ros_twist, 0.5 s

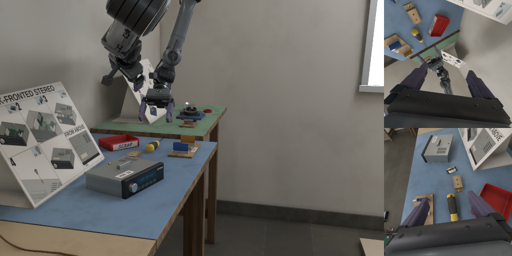R 267 -328 942, 13 74 -67, 98 -17 0, 94. L 330 -130 1117, 16 -87 -48, 71 -23 66, 94. Base. Camera 89 1158 1262, 2 -97 -23, -100 -3 1

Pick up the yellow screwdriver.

right_twist: {linear: {x: 0.000, y: 0.000, z: 0.000}, angular: {x: 0.00, y: 0.00, z: 0.00}}
right_gripper: {position: 0.094}
left_twist: {linear: {x: -0.106, y: 0.067, z: -0.051}, angular: {x: 0.05, y: -0.68, z: -0.72}}
left_gripper: {position: 0.094}
cmd_vel: {linear: {x: 0.000, y: 0.000}, angular: {z: 0.000}}
